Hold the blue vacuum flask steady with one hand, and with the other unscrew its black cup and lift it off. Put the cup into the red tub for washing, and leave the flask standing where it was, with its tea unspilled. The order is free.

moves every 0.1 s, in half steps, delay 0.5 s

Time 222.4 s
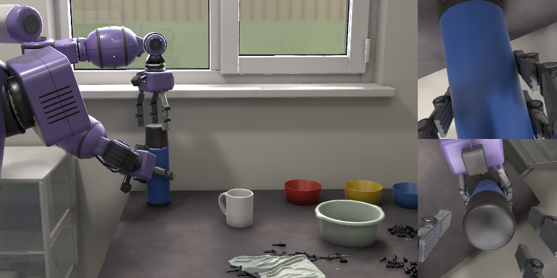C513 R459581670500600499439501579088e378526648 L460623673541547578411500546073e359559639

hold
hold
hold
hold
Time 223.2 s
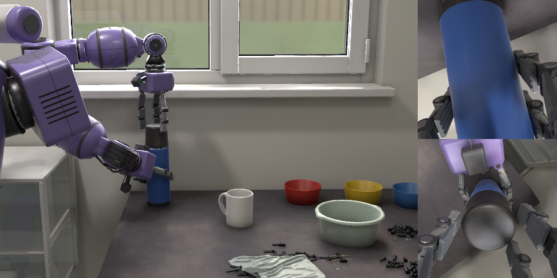C513 R459581670500600500439500579068e378526648 L460623673541547578412500547073e359559639

R502500502498388498500
R500500502500384498500e500482496 L500498498
R500500504500388500500
R500500504502390500500e498478494
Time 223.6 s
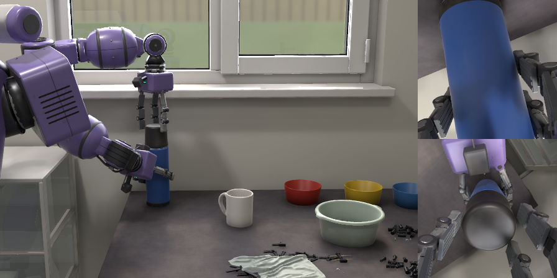C513 R459581670499600500430499571068e378526648 L460623673538548580410499543073e360560638

R500500504502390500500
R498500502502392500500
R498500502502392500500e502474494
R498500502502390502500
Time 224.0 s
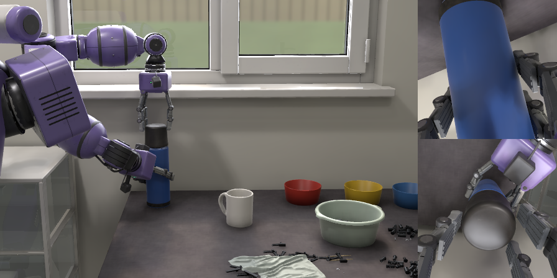C513 R459581670500600499400500499068e378523647 L460623672541548578411500546073e359559639

R498500502502390502500
R498500500502392502500e504472492
R498500500502392502500
R498500500500392502500e508466490
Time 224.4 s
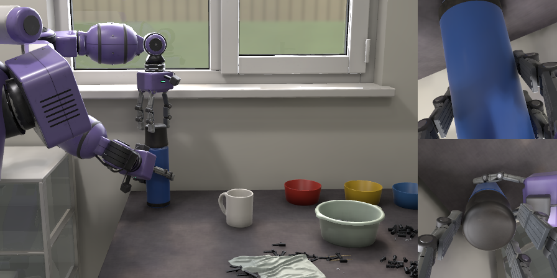C513 R459581671500600499434499425068e378519646 L460623672540547578411499546073e359560639

R498500500500390502500
R498500498502390502500
R498500498500392504500
R498500498500392504500e512464488
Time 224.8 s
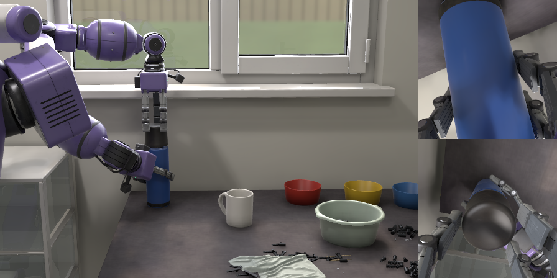C513 R459581671501600499501499400068e379513644 L460623673540547578411499546073e360559638

R498498498500390504500e510476492
R500498498500390504500e508490498
R500498498500392504500e508498502
R500498498500392504500e506496500
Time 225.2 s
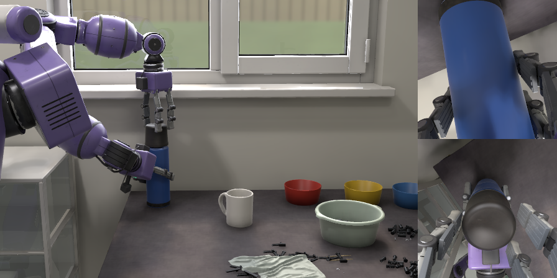C513 R458581671501600499575499434068e379507642 L460623673540547578411499546073e360559638

R500498498500390502500e508490498
R500498498500390502500e506496500
R502498498498394504500
R502498498498408502500
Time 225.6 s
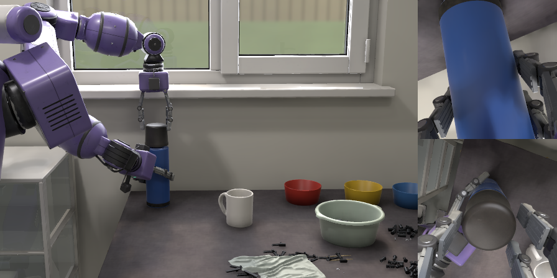C513 R458580671501600500598499521068e380502641 L460623672540548578411498546073e360559639

R500498498498426502511
R500500498498458502500
hold
R500500500498498502500
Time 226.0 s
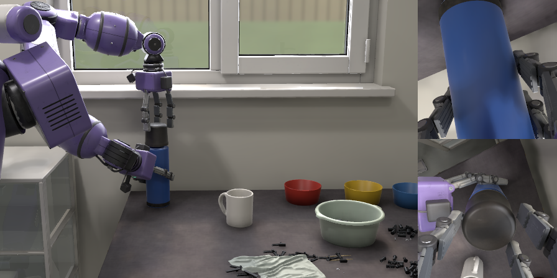C513 R458580670501600500550499586068e380502640 L460623672540548578411499546073e360559638

hold
hold
R500500500500504500500
R500500500500522500500
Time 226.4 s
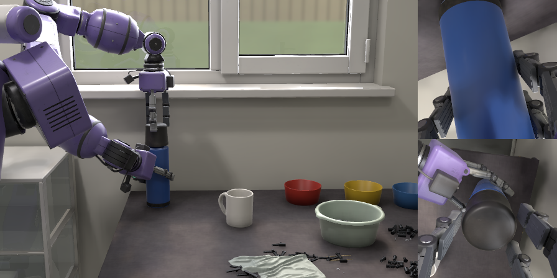C513 R459580670501600500508500600068e382498639 L460623672540548578411499546073e360559639

R498500500500544500500
R498500500500568500500
R500500500500588500500
R498500500500598500500
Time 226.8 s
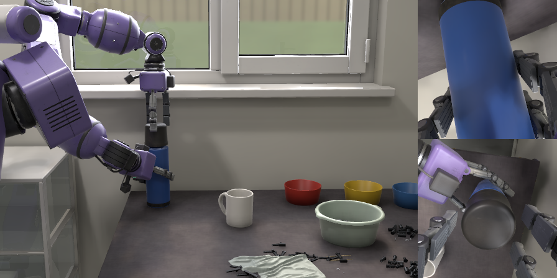C513 R459580670500600500508500600079e383498639 L460623672541547578411499546073e359559639

R498500502500596500500
R498500500500578500500
R500500500500554500500
R500500500500528500500
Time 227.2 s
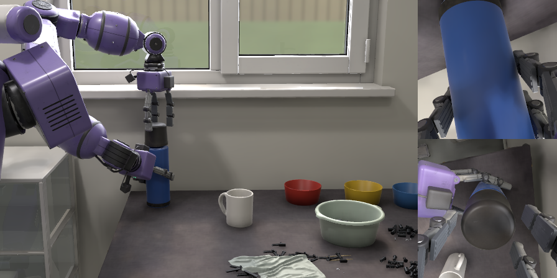C513 R458580670500600500547500588079e381501640 L460623672541547578411499546073e359559639

hold
hold
R500498500500500500477
hold
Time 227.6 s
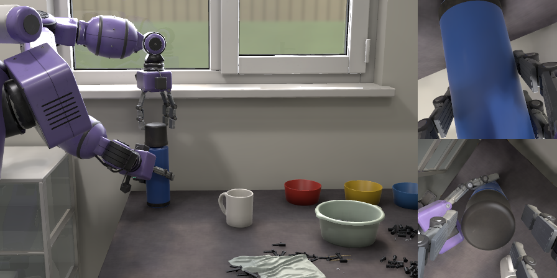C513 R458580670500600499591500542079e379508643 L460623672541547578411500546073e359559639

hold
hold
hold
hold
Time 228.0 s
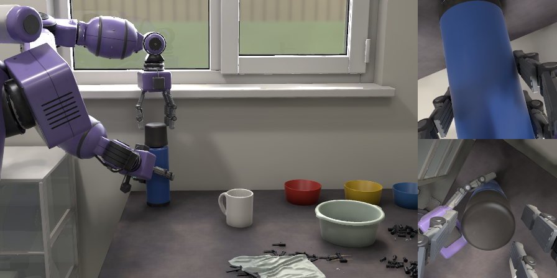C513 R458580671500600499594500535079e379509643 L460623672541547578411499546073e359559639

R500502500500496500500
R500500500500480500500
R500500498502458500500e504482494
R502500498502432500500
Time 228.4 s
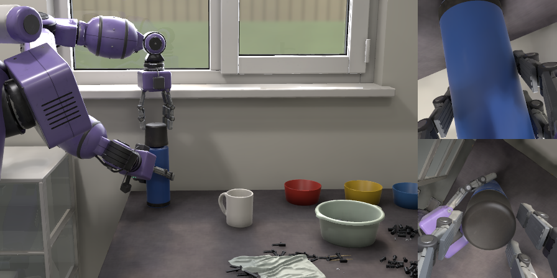C513 R458580671500600499594501535067e379509643 L460623672541547578411499546073e359559639

R502500498502412500500
R502500500502404500500
R500500500502406500500e510468488
R500500500502424500500
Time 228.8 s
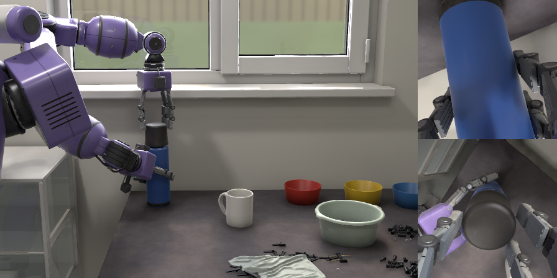C513 R458580670500600499589501545066e379508643 L460623672540547578411499546073e359559639

R502500500502446500500
R500496500500472500500
R500492500
R500492500500498500500
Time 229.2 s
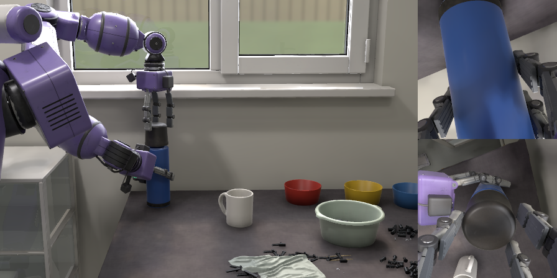C513 R458580670500600499543501590066e381503641 L460623672540547578411499546073e360559638

hold
R500498500
hold
R500496500
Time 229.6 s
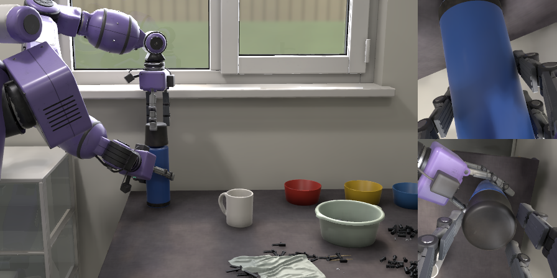C513 R459579670500600499510501599066e383498639 L460623672541547578411499546073e359559639

R500482500
R500464500
R498452500
R500448500
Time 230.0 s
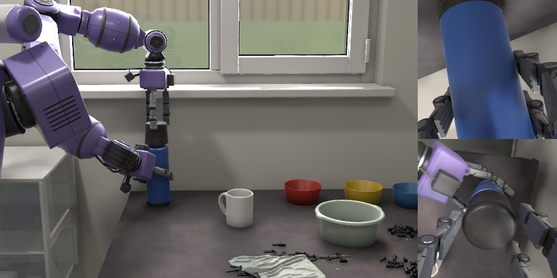C513 R459579670500600499510501600066e383498639 L460623672541547578411500546073e359559639

R500452500
R504462500500502500500
R528482500504510500500
R556502501508518502500 L500498500
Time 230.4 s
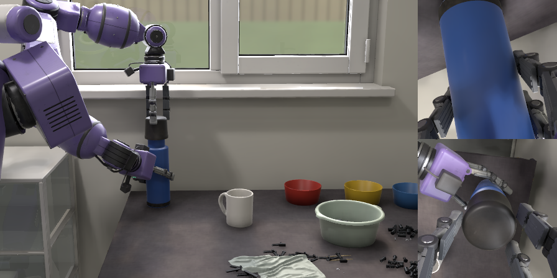C513 R459573670500600500510500600066e383496638 L460623672541547578411500546073e359559639

R582514503512524502500 L500492502e502488502
R600520503514530500500 L500486504e504478502
R604524501516532500500 L494484516500496500500e504482502
R604526499516532500500 L488488530500490500500
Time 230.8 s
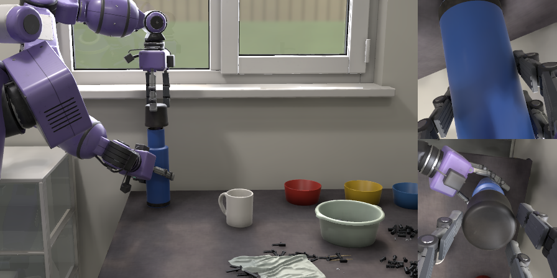C513 R460564670500600500511500599066e383492636 L460623672541547578411500546073e359559639

R604530499516532498500 L480494550500486500500
R602532501514532496500 L475496564502482500500
R600536501514534494500 L477502558502484500500
R600538499516534494500e574526501 L484506536500490500500
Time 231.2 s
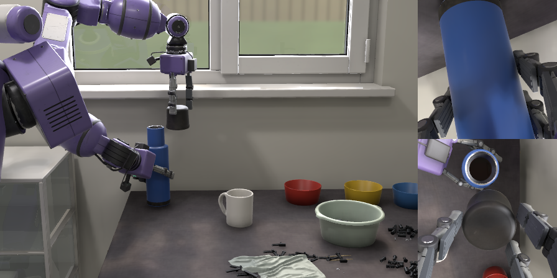C513 R478567671499600509531492595066e397493640 L460622673541547578411500546073e359557639

R600542497516532494500e574526497 L492506514
R598544497514532492500 L498504502500498500500
R596546499512532492500
R596550499512530492500
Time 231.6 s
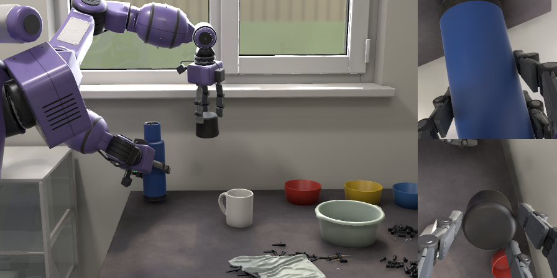C513 R501574671503598519553482583066e416497642 L455621685531547583406500535073e359557639

R594554497514530490500
R592556497514530490500
R590556497512530490500 L500498500
R590558497510530490500 L500502502500500498531
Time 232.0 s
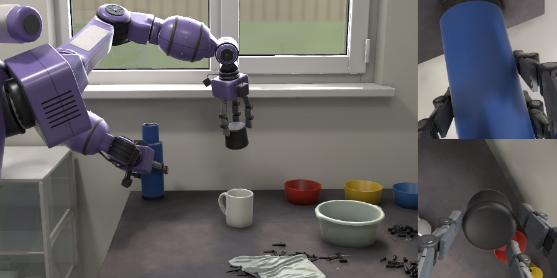C513 R523584671513595527571472565066e432504642 L454623688528547584405500532073e359558639

R588562497510530488500
R584562497510528488500 L500502500
R568552499508524490500
R548538498506516492500
